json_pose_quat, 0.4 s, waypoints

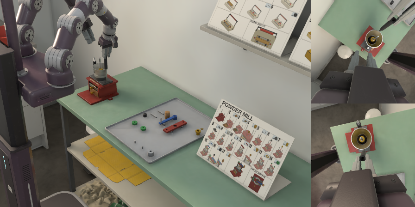R 489 92 1118, -1 26 -96, 100 0 -1, 16. L 499 257 1145, 18 -36 -92, -89 -46 0, 26. Base. Camera -819 -1943 2276, 54 66 -52, 78 -63 0
{"right": {"position": [0.489, 0.092, 1.118], "rotation": [0.097, -0.701, -0.701, -0.092], "gripper": 0.016}, "left": {"position": [0.499, 0.257, 1.145], "rotation": [0.108, 0.836, -0.509, 0.175], "gripper": 0.026}, "base": [0.000, 0.000, 0.000]}

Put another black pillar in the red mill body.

{"right": {"position": [0.489, 0.092, 1.073], "rotation": [0.096, -0.701, -0.701, -0.092], "gripper": 0.000}, "left": {"rotation": [0.109, 0.835, -0.510, 0.174]}}
